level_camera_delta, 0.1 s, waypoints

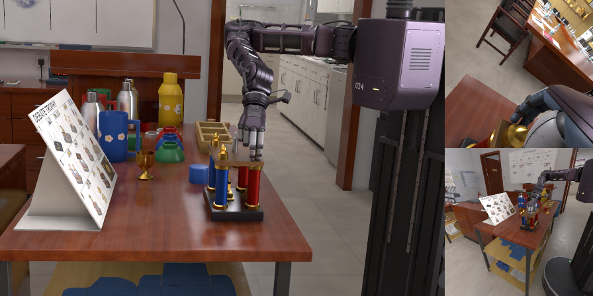R 98 317 1270, 0 100 0, -12 0 -99, 29, tips 12 18 104, 20 60 105, 5 60 105, -8 33 55, -18 33 48. Base. Camera 1245, 1 23 97, 100 -5 0

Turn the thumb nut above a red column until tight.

R500500500500462500501t500501500i500500500m500500500r500500500l500500501 B500500500
